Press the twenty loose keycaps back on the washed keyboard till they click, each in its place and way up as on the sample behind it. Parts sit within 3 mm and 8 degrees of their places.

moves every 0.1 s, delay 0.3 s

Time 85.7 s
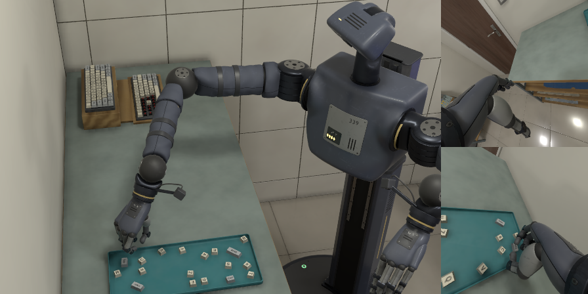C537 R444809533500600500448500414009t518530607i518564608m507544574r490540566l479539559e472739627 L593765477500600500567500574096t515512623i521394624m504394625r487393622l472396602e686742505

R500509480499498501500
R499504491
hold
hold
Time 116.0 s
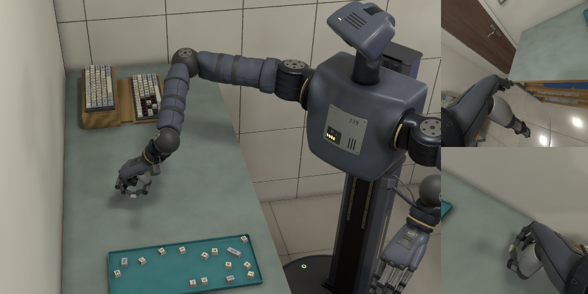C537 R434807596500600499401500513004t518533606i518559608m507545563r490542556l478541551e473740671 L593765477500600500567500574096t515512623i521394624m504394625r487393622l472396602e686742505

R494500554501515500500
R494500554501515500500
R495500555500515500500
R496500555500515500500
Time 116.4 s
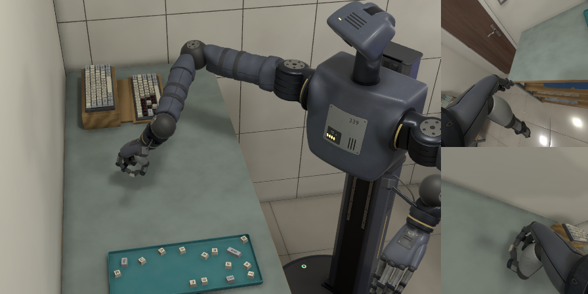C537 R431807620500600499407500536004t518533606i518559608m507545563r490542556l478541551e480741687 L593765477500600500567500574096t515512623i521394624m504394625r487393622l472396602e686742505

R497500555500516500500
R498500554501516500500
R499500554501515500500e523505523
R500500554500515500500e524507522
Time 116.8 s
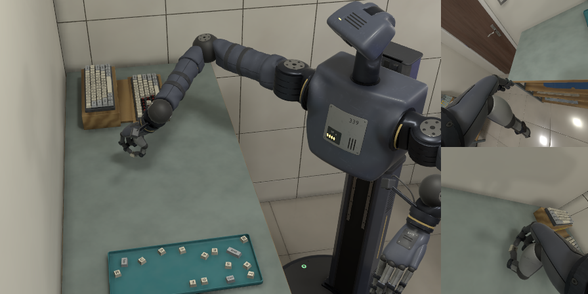C537 R429807645500600499418500557004t518533606i518559608m507545563r490542556l478541551e489742700 L593765477500600500567500574096t515512623i521394624m504394625r487393622l472396602e686742505

R500500555500515500500
R500500555500515500500
R501500555501515500500
R500500554501515500500
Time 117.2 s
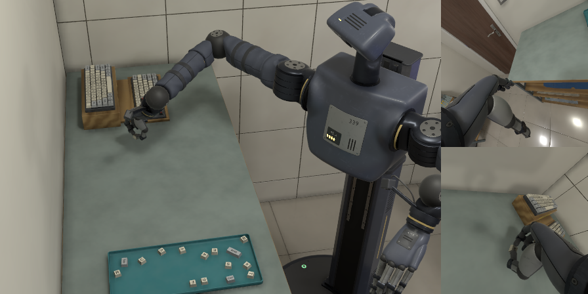C537 R429807669499600499433500575004t518533606i518559608m507545563r490542556l478541551e500745710 L593765477500600500568500574096t515512623i521394624m504394625r487393622l472396602e686742505

R500501554500515500500e517504511
R500503554500516500500e513505508
R500506554500516500500e510503506
R500509551501514500500e507502504
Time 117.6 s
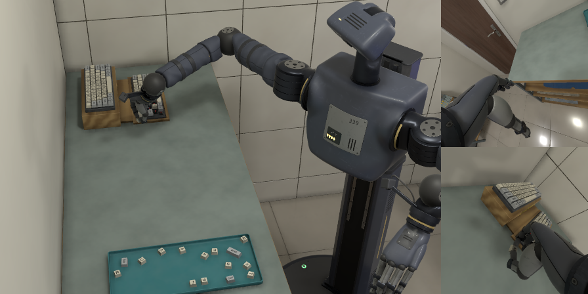C537 R429807693500600499452500588004t518533606i518559608m507545563r490542556l478541551e508746716 L593765477500600500567500574096t515512623i521394624m504394625r487393622l472396602e686742505

R501510546501513500500
R500509534500510500500
R500506523500506500500
R500502511
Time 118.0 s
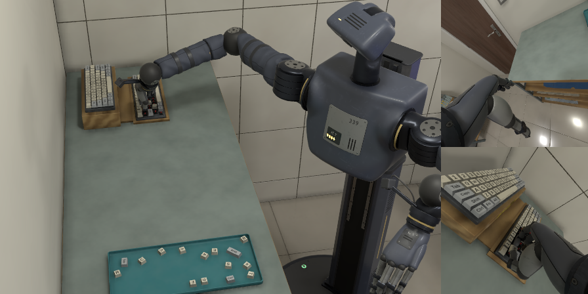C537 R429811715500600500473500596004t518533606i518559608m507545563r490542556l478541551e512747718 L593765477500600500567500574096t515512623i521394624m504394625r487393622l472396602e686742505

R500501503501501501500
R500500500
hold
hold
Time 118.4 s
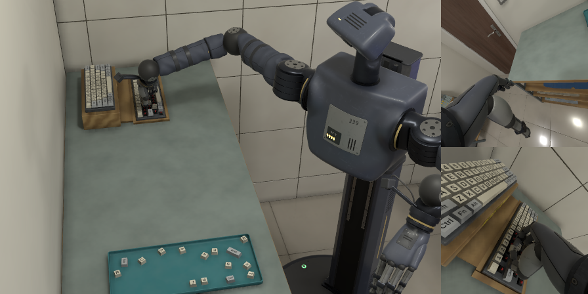C537 R429812722500600500479500598004t518533606i518559608m507545563r490542556l478541551e512747718 L593765477500600500567500574096t515512623i521394624m504394625r487393622l472396602e686742505

hold
R500502500500501499500
R500504500
R499506499
R500507499
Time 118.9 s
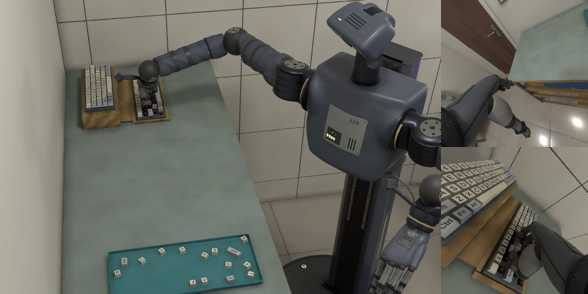C537 R429813722500600500479500598004t518533606i518559608m507545563r490542556l478541551e511747718 L593765477500600500567500574096t515512623i521394624m504394625r487393622l472396602e686742505

R500506500
R500504501
R500503500
Rt499504498i501494497r500501499
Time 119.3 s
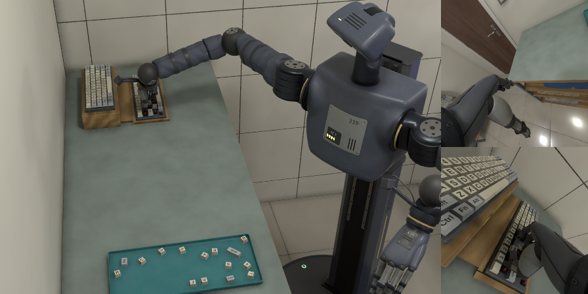C537 R429815722500600500480500598004t518533606i518559608m507545563r490542556l478541551e510747717 L593765477500600500567500574096t515512623i521394624m504394625r487393622l472396602e686742505

Rt500502499i501498499r500501500
Rt500499500i500501500r500499500
Rt500498500i499502500r500499500
Ri499502500
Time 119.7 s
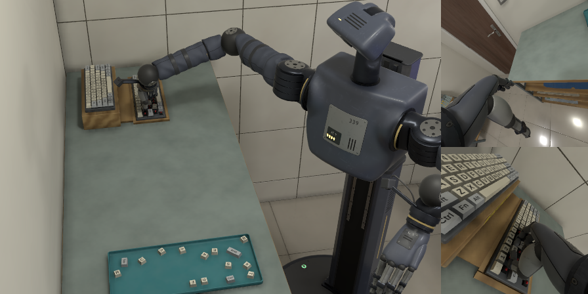C537 R429816722500600500480500598004t518533606i518559608m507545563r490542556l478541551e510747717 L593765477500600500567500574096t515512623i521394624m504394625r487393622l472396602e686742505

Rt500499500i500503500m500499503r500499502l500499501
Ri500501500m500499506r500499504l501497503
Rt500501500m500500506l500498505
Rm499500506r500500506
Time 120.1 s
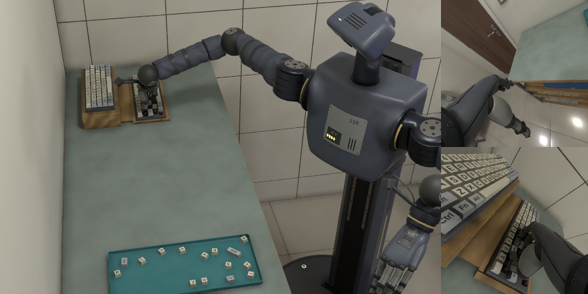C537 R429816722500600500480500598007t518531606i518562608m507545564r490541557l478541551e510747717 L593765477500600500567500574096t515512623i521394624m504394625r487393622l472396602e686742505

Rm499500505l500500502
Rm500500502r500500504l501500502
R500498500i500500499m500500502
R501491498m500500502r500500502l501500502
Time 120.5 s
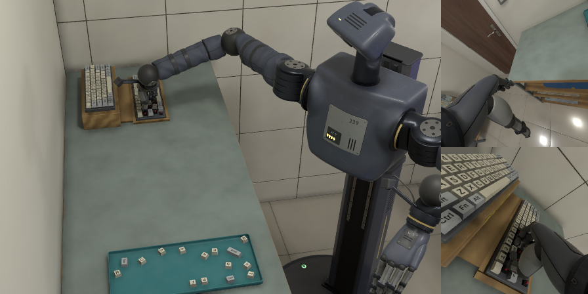C537 R429816722500600500480500598006t518532606i518562608m506544572r490540563l478539556e510747717 L593765477500600500567500574096t515512623i521394624m504394625r487393622l472396602e686742505

R503484493500498500500l500500502
R507484478500494500500
R511486462500491500500t500496500i500504500l500500501e506503503
R513489453500489500500
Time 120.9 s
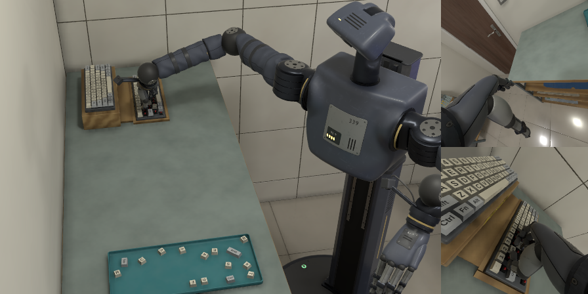C537 R430812719500600500477500597006t518532606i518562608m506544574r490540566l479539559e511746718 L593765477500600500567500574096t515512623i521394624m504394625r487393622l472396602e686742505

R514492450500488500500
R515495449500488499500
R514497448499488499500
R514500448499488500500
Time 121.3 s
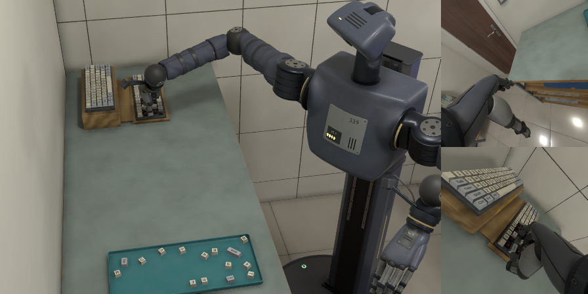C537 R436807699500600501461499592011t518528606i518566608m506544574r490540566l479539559e513746719 L593765477500600500567500574096t515512623i521394624m504394625r487393622l472396602e686741505

R515500449500488500500e486502491
R515500448500488499500
R514500448499488499500
R515500449499488500500
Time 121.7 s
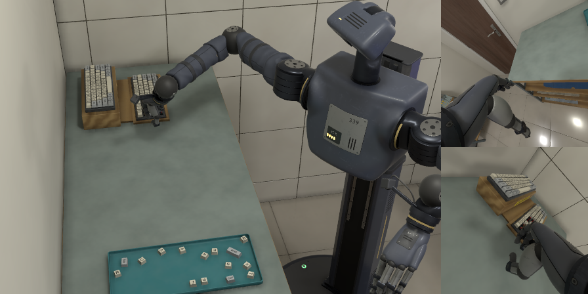C537 R442807678500600501447499585012t518528606i518566608m506544574r490540566l479539559e509746716 L593765477500600500567500574096t515512623i521394624m504394625r487393622l472396602e686741505

R515500449500488500500
R515500449500488500500
R516500449500488499500
R516500449499488499500
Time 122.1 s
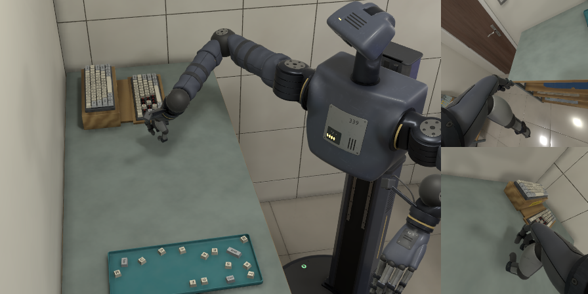C537 R449807653500600500431499572012t518528606i518566608m506544574r490540566l479539559e499744709 L593765477500600500567500574096t515512623i521394624m504394625r487393622l472396602e686742505

R517500449499488500500
R518500449500487500500
R518500450500487500500
R519500450500488500500e476494457 Le500501500
